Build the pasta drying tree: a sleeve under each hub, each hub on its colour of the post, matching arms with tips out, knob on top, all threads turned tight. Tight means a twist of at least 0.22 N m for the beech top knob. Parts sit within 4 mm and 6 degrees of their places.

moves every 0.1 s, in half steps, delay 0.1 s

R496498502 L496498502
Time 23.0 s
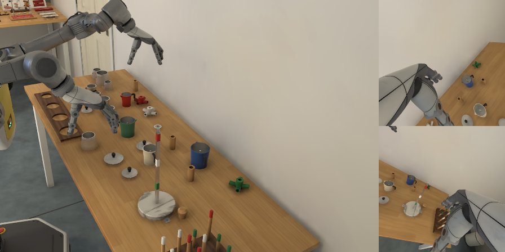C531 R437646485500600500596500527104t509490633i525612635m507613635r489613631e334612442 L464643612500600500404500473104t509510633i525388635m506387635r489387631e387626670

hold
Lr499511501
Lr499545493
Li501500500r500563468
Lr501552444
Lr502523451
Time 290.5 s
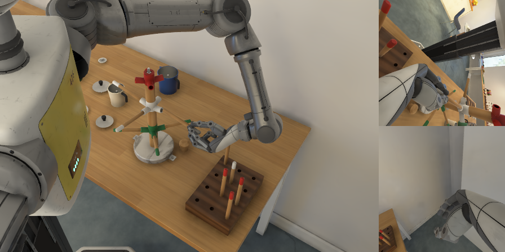C546 R535634269504577564600501493030t515528634i525573636m507574635r489543572e426610212 L509700441419500558545436562000t517458633i526446635m507438635r489457562e527615463

L486508507
L488504506
L490502506498500498500
L492498508496498494500
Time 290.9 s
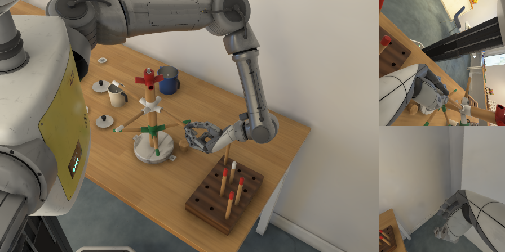C546 R535634269504577564600501493030t515528634i525573636m507574635r489543572e426610212 L507702442419502559544435562000t517458633i526446635m507438635r489457562e526615464

L496484512489494486500
L497470516483490481500
L495466518483490479500
L493470518485492481500
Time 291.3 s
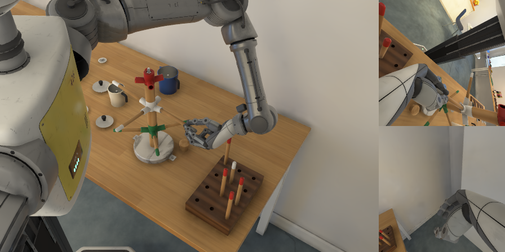C546 R536634269504576564600501493030t515528634i525573636m507574635r489543572e426610212 L506699444418512556537436568000t517458633i526446635m507438635r489457562e524608471

L492482512490494488500
L496492506
hold
hold
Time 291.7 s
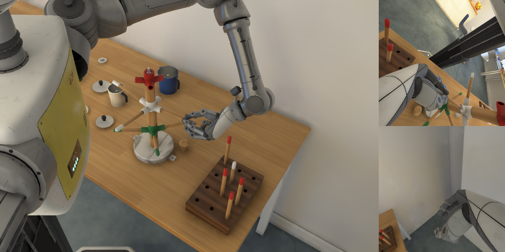C546 R535634270504577564600501493030t515528634i525573636m507574635r489543572e426610212 L505696446417524551528439574000t517458633i526446635m507438635r489457562e519602478

hold
hold
L502500496502502504500
L510504490506504508500
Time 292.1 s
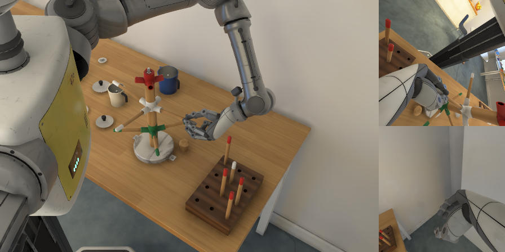C546 R535634269504577564600501493030t515528634i525573636m507574635r489543572e426610212 L506696446417524551528439574000t517458633i526446635m507438635r489457562e519602478

L510512488510506512500e526530453
L504518488515508517500e528540445
L500522490515510519500e526550443
L500520492515508517500e518544451
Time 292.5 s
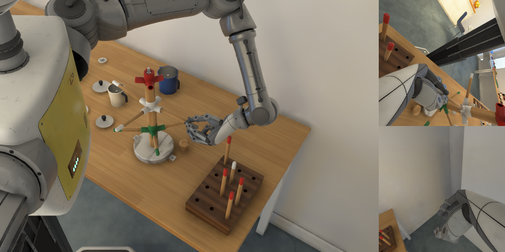C546 R535634269504577564600501493030t515528634i525573636m507574635r489543572e427610212 L507698443418513555536436568000t517458633i526446635m507438635r489457562e524607471

hold
L496502502502502504500
L496500504500502500500
hold
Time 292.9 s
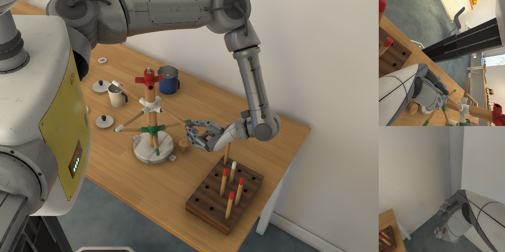C546 R535634269504577564600501493030t515528634i525573636m507574635r489543572e426610212 L508700442419502559544436563000t517458633i526446635m507438635r489457562e526613464

hold
L498500500
hold
hold
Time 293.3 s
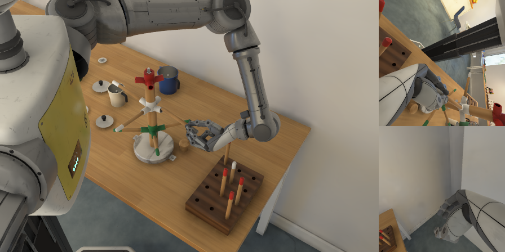C546 R535634269504577564600501493030t515528634i525573636m507574635r489543572e426610212 L508700442420502559544435562000t517458633i526446635m507438635r489457562e527613464

L488500510496496494500
L481500519492492490500
L481500519492494492500
L483502515496498496500
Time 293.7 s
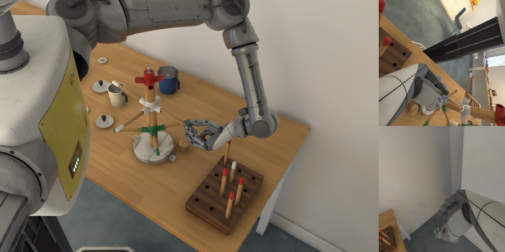C546 R535634269504577564600501493030t515528634i525573636m507574635r489543572e426610212 L506700443418507557540436565000t517458633i526446635m507438635r489457562e525611468

L486502509
L490498508498498496500
L492486512490494488500
L491472518483492479500
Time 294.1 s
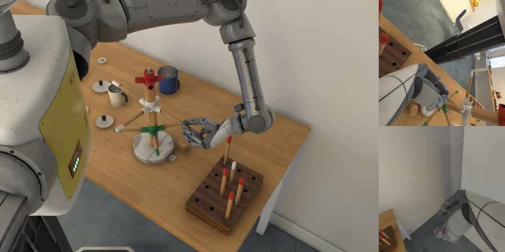C546 R535634269504577564600501493030t515528634i525573636m507574635r489543572e426610212 L505701445418510556538436567000t517457633i526446635m507437635r489457562e524610471

L489468522483490477500
L491472520485492481500e470456547
L492484512490494490500e483472523
L496494504496498496500e494488506
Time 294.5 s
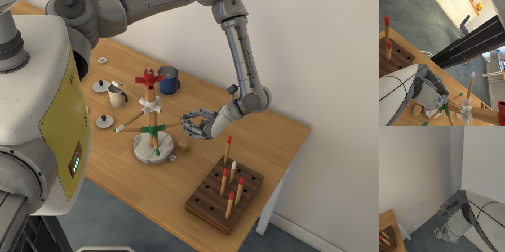C546 R535634270504577564600501493030t515528634i525573636m507574635r489543572e426610212 L504696447417528549524439576000t517457633i525447634m507437636r489457562e517600482

hold
L496498504
hold
hold
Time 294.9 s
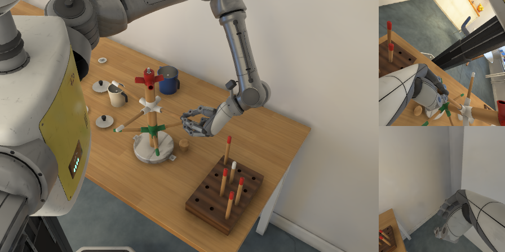C546 R536634269504577564600501493030t515528634i525573636m507574635r489543572e427610212 L504696447417530548523440577000t518457633i525447634m507436636r489457562e516599483

L496504500504502506500
L498512496508504512500
L498518496511506514500
L498518496511506514500
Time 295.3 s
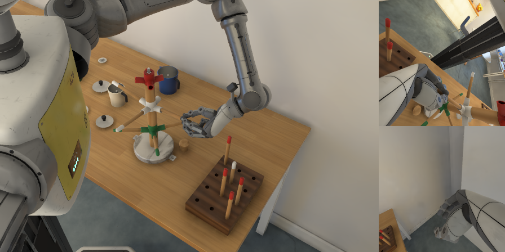C546 R535634270504577564600501493030t515528634i525573636m507574635r489543572e426610212 L504696447417525549526439575000t518457633i525447634m507437636r489457562e518601480

L496512498508504510500
L494506502
L490502506498500498500
L490500508496498494500
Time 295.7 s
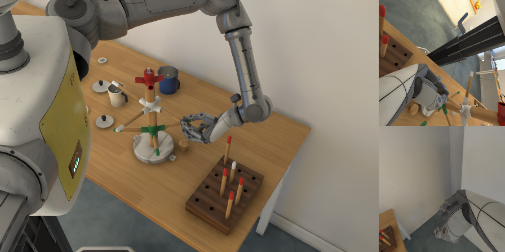C546 R536634269504577564600501493030t515528634i525573636m507574635r489543572e426610212 L503699447417516553532437570000t517457633i525447634m507437636r489457562e521606476

L492490510492494488500
L495478514487492482500
L493474516483492481500
L493476516485492481500
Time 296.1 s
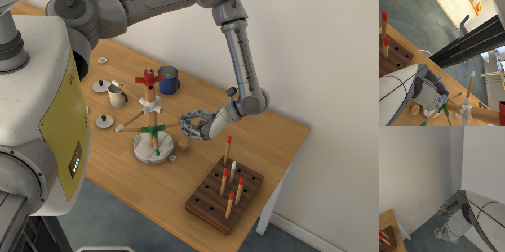C546 R535634269504577564600501493030t515528634i525573636m507574635r489543572e426610212 L502698448417525549525439575000t518457633i525447634m507436636r489457562e517601481

L494486510
L498494504496498496500
hold
hold
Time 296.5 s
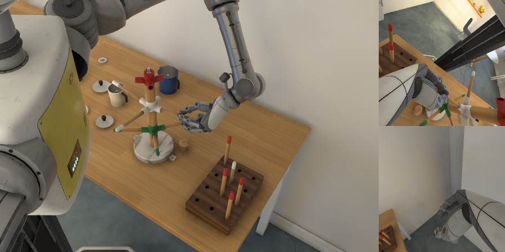C546 R535633270504577564600501493030t515528634i525573636m507574635r489543572e426610212 L501695450418536544517442580000t517457633i525447634m507436636r489457562e512596488

L486498509498500498500e496494504
L477498515498498496500e488488512
L475500515498498496500
L478502513
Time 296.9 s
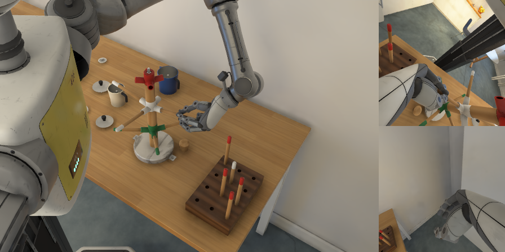C546 R536634269504577564600501493030t515528634i525573636m507574635r489543572e426610212 L500695451418537543516443580000t517457633i525447634m507436636r489457562e511595489

L488504508
hold
hold
L492500506
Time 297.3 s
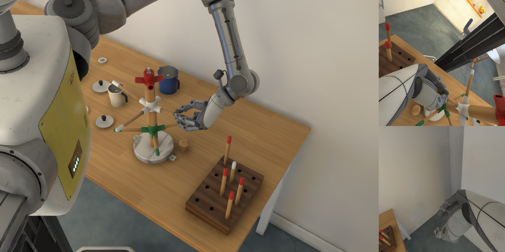C546 R536634269504577564600501493030t515528634i525573636m507574635r489543572e426610212 L498695452418538543516443581000t518456633i525447634m507436636r489457562e509595491

Lt501495499m500506498r500501501
Lt500498499m500502499r500501500
Lt500501500i500499500m500499500r500499500
Lt500502500i500498500r500499499
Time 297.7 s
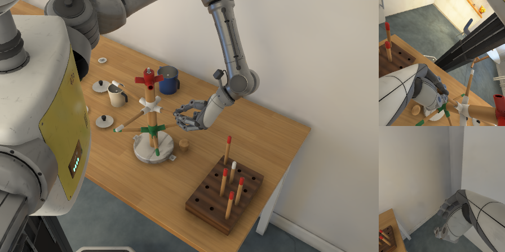C546 R535634269504577564600501493030t515528634i525573636m507574635r489543572e426610212 L498695452418538543515443581000t518456633i525447634m507436636r489458562e509595491

hold
Lt500501500i500498501m500500499
Lt500502500i500496500m500498499
Lt499508500i500490500m500494499r500500503
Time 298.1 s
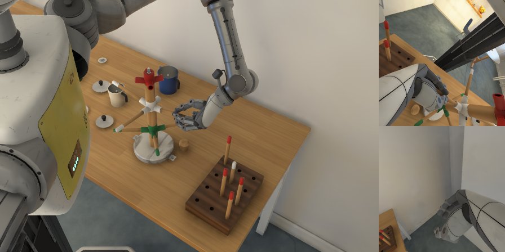C546 R535634270504577564600501493030t515528634i525573636m507574635r489543572e426610212 L497695452418538543516443581003t517459633i525445635m507434636r489457562e509595491

Lt498513501i501484501m500491500r500501506
Li500486501r500501506
Li500491500m500497500r500500506
Lm500501500r500499504
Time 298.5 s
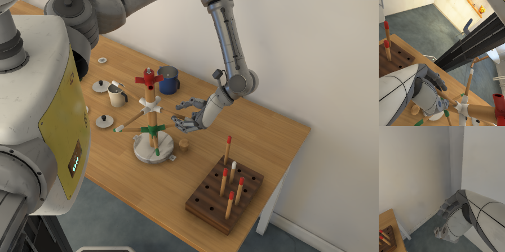C546 R535634270504577564600501493030t515528634i525573636m507574635r489543572e427610212 L497696452418538543516443581026t515470634i526430635m507426635r489458567e509595491

L502498500m500501500
L518494487
L539490475
L562486458
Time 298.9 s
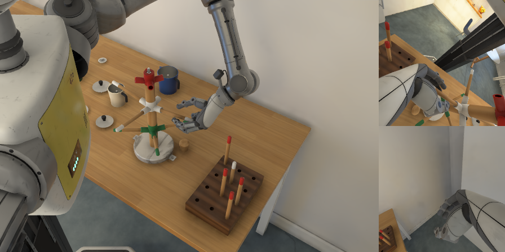C546 R535634270504577564600501493030t515528634i525573636m507574635r489543572e426610212 L499695451418538543516443581030t515472634i526427635m507426635r489457571e510595490

L574484449498502498500e540506448
L562484456492506492500
L541488470484508489500
L519496481477512483500
